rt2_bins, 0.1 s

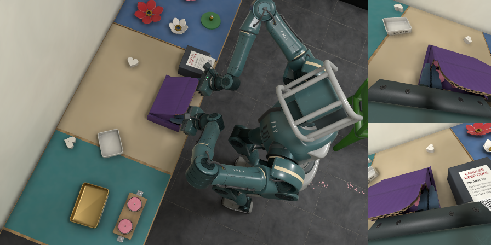R 483 -90 102, 77 0 -63, -2 -100 -3, 2. L 484 92 100, 78 -1 -62, 3 -100 5, 2. Base. Camera 359 644 1618, 5 -34 -94, -93 -36 8

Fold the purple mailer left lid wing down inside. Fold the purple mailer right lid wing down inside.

0 127 128 126 129 123 128 254 127 128 126 128 123 128 254 128 128 128
